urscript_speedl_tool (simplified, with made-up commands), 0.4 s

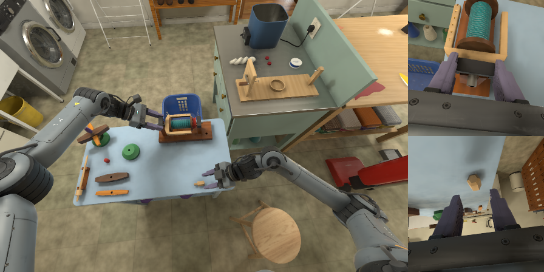R 12 693 120, -74 67 -11, 15 0 -99, 42. L -200 617 366, 77 64 6, 7 0 -100, 53. Base. Camera 1565, 0 90 43, 100 0 0

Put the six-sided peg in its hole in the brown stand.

right: speedl(in_tool([0.019, -0.001, 0.072, 0.00, 0.00, 0.00]), a=5)
right: rq_move(141)
left: speedl(in_tool([-0.023, -0.001, 0.020, 0.00, -0.01, 0.01]), a=5)
left: rq_move(138)
set_base([0.000, 0.000, 0.000])
